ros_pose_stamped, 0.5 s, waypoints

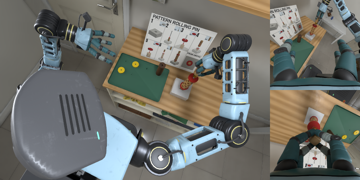R 525 -329 303, 2 3 -100, -41 91 2, 0, tips 20 -5 129, 19 5 130, -19 4 129, -19 -4 130. L 373 85 429, 30 -84 -44, -80 -48 36, 112, tips 19 66 131, 19 -66 131, -19 -66 131, -19 66 131. Base. Camera 98 -128 894, 31 9 -95, 41 -91 4
right_pose: {position: {x: 0.5250, y: -0.3293, z: 0.3032}, orientation: {x: -0.209, y: 0.978, z: 0.015, w: 0.013}}
right_gripper: {position: 0.0000}
right_thumb: {thumb_x: 0.0201, thumb_y: -0.0049, thumb_z: 0.1293}
right_index: {index_x: 0.0186, index_y: 0.0053, index_z: 0.1300}
right_middle: {middle_x: -0.0186, middle_y: 0.0039, middle_z: 0.1295}
right_ring: {ring_x: -0.0186, ring_y: -0.0044, ring_z: 0.1295}
left_pose: {position: {x: 0.3733, y: 0.0846, z: 0.4289}, orientation: {x: 0.780, y: -0.338, z: 0.360, w: 0.385}}
left_gripper: {position: 0.1117}
left_thumb: {thumb_x: 0.0186, thumb_y: 0.0661, thumb_z: 0.1310}
left_index: {index_x: 0.0186, index_y: -0.0662, index_z: 0.1310}
left_middle: {middle_x: -0.0186, middle_y: -0.0662, middle_z: 0.1310}
left_ring: {ring_x: -0.0186, ring_y: 0.0661, ring_z: 0.1310}
base: {forward: 0.0000, left: 0.0000, turn_left: 0.000}

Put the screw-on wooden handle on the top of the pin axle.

right_pose: {position: {x: 0.5265, y: -0.3325, z: 0.2987}, orientation: {x: -0.200, y: 0.980, z: 0.009, w: 0.013}}
right_thumb: {thumb_x: 0.0171, thumb_y: 0.0060, thumb_z: 0.1243}
right_index: {index_x: 0.0206, index_y: -0.0157, index_z: 0.1170}
right_middle: {middle_x: -0.0166, middle_y: -0.0141, middle_z: 0.1186}
right_ring: {ring_x: -0.0166, ring_y: 0.0146, ring_z: 0.1185}
left_pose: {position: {x: 0.3731, y: 0.0850, z: 0.4289}, orientation: {x: 0.779, y: -0.338, z: 0.360, w: 0.385}}
base: {forward: -0.0001, left: 0.0000, turn_left: 0.000}
